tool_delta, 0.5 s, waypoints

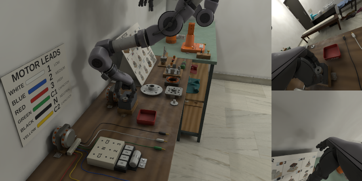R 63 229 1421, -13 99 3, -51 -9 85, 96, tips 15 -12 123, 26 105 124, 5 106 125, -16 106 122, -40 102 103. L -46 535 881, 0 100 0, -96 0 -27, 29, tips 15 -25 124, 22 -69 125, 5 -69 125, -11 -40 66, -27 -38 60. Base. Camera 619, 0 49 87, 100 0 0

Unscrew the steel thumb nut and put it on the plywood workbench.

R500500500 L500500500500500500490t500495500i500507500m500507500r500499499l500500499
